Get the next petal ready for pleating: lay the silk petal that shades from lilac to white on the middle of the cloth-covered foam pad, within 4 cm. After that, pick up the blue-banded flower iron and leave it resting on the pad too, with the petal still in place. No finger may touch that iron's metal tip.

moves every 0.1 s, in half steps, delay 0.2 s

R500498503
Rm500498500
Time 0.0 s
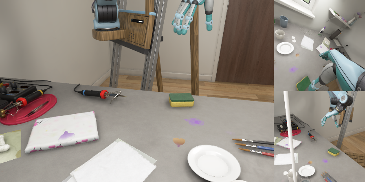C526 R550525411500600500414500449096t515488623i521606624m504606625r487607622l472604602e490450468

Ri498500500m500481499r500489501l500498501
Ri496500500m500456485r500458494l502476507
Ri495500500m502445462r502437467l506446496
Rm502460457r503450448l507440468
Ri498500500m502483470l505463455
Rl501489465
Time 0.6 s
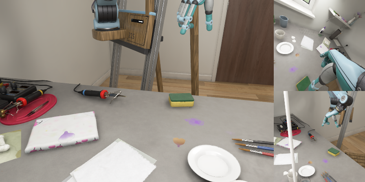C526 R550525411500600500414500449073t515488623i516604624m505547590r489542590l477549597e490450468

Rm500499494l500500486
Ri499500500m500500495r500501495l500501494
R487504496t500503501i500496501
R469512489500502500500t500507501i500493501
R443522478500504500500t500510501i500491501
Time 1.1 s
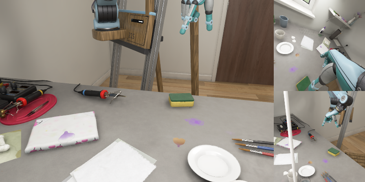C526 R550525411500600500414500449070t515488623i515604624m506543575r490540567l478539560e490450468

R425530471500506500500t500511500i500491500
R406538464500508500500t500510500i500490500
R392542459500508500500t500510500i500490500
R383546456500508500500t500511500i500489500
R379546455499508499500t500511500i500489500
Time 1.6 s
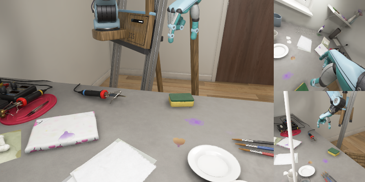C526 R533532404500600500412500453046t515504624i515588625m506543574r490540566l479539560e480449466

R381548456499508499500t500511500i500489500
R379548455500508500500t500510500i500490500
R381548454500508500500t500509500i500490500
R379548455500508500500t500508500i500496500
R381548456500510500500t500502500i500496500
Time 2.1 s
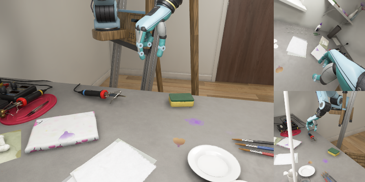C526 R508543393500600500409500458022t515521624i515571625m506543574r490540566l479539560e465450462

R381548456500510500500t500503500
R381548454500510500500t500503499i500496499r500500499
R381548454499508501500t501511498i501489498m500500497r500500497l500500498
R381548454499508501500t500499500i500501500m500501500r499500500l501500500
R382548455497508500500t500504499i500497499m500501500r499500500l500500499
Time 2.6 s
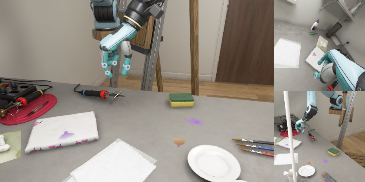C526 R482554383500600501406501465011t516528624i516565624m506543573r490540565l478539559e453455458

R381548456499508499500t499496501i499505501m500500502r500500501l500500501e452534484
R381550456499508499500
R391560458500508500500
R405578463
R430590474
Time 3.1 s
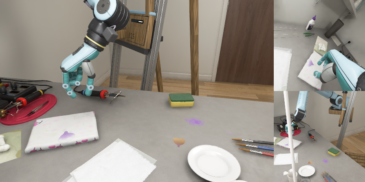C526 R459564374501600500405501470013t515527624i515567625m506544574r490540566l478539560e444461456

R457594486
R480584495
R493570499
R501546501
hold
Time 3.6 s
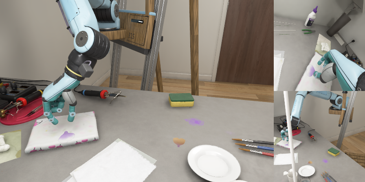C526 R447584369501600501404501471014t515526624i515567625m506543574r490540566l478539560e438476449

R500506503
hold
hold
hold
hold
hold
